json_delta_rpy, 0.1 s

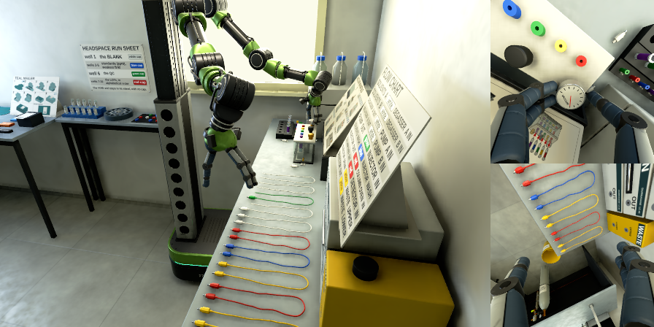R 342 -879 322, 17 -27 -95, 91 -33 26, 126, tips 0 -75 146, 12 74 147, -12 74 147. L 621 42 159, 0 0 -100, -41 91 0, 45, tips 0 31 145, 12 -30 146, -12 -30 147. Base. Camera 499 -1583 757, -13 87 -47, 99 13 -3

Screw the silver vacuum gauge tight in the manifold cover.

{"left": {"position": {"x": -0.2, "y": 0.7, "z": 0.5}, "grip": 0.36}}
